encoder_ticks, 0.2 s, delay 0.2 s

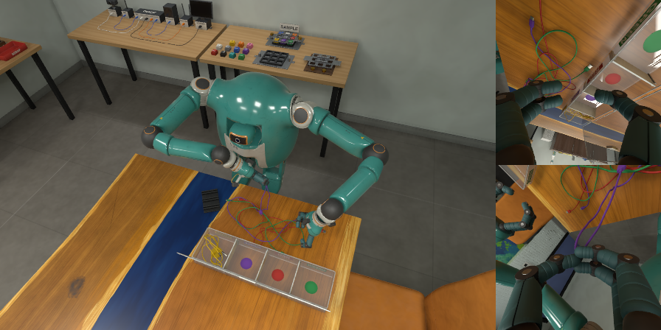R joints 92 35 -73 114 -85 41 33, 299 167 998, -21 72 -66, -57 -64 -52, 0, tips 0 -6 130, 12 3 131, -12 1 130. L joints 43 83 -32 99 105 -78 -132, 432 355 915, 1 -38 -93, 91 40 -15, 43, tips 0 31 130, 12 -29 131, -12 -29 131. Torso joints 470. Base. Camera 1052 434 2017, -60 -28 -75, -38 93 -4
3096,2448,1212,3345,1083,2520,2427,0,0,-6,130,12,3,131,-12,1,130,2537,2991,1682,3177,3248,1155,546,43,0,31,130,12,-29,131,-12,-29,131,470,0,0,2048

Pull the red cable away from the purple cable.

3118,2386,1166,3425,892,2489,2657,0,0,-1,126,12,-2,128,-12,-2,128,2538,2991,1682,3176,3248,1155,545,42,0,31,130,12,-29,131,-12,-29,131,470,0,0,2048
